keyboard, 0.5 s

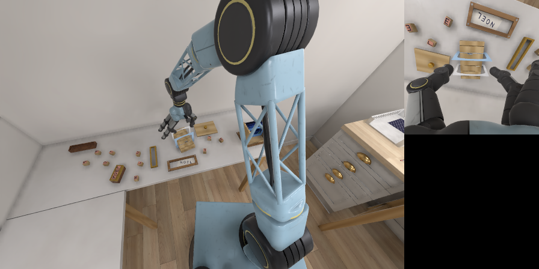R -111 642 572, 0 100 0, -89 0 -45, 83, tips 0 -54 176, 30 125 157, 0 53 178, -30 125 157. Camera 825, 0 78 63, 100 0 0

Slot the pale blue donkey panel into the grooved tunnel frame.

> a1 f13 s1 z44 thumb 0 -19 -1 middle 0 18 -1
